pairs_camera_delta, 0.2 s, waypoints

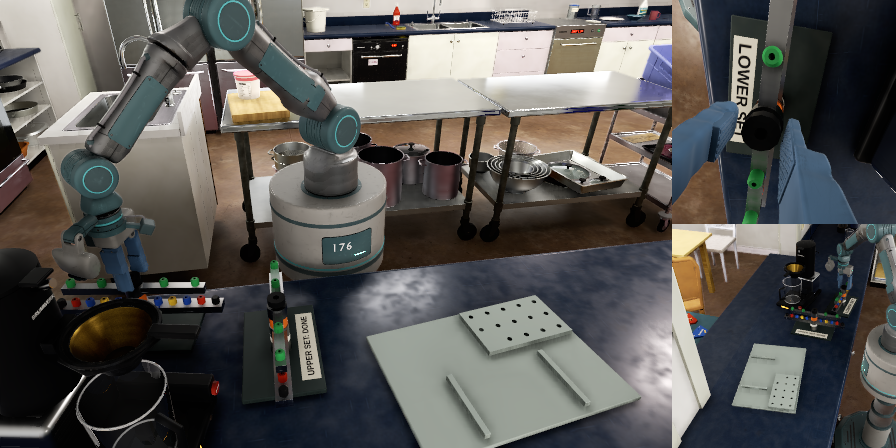R -431 123 922, 2 85 52, -12 52 -85, 45. Base. Camera 720, -1 -86 -52

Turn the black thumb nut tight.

position x=+7 y=-1 z=+2 rotation rx=-0.2 ry=-19.3 rz=-11.6 | base forward=+0 left=+0 turn_left=+0.0
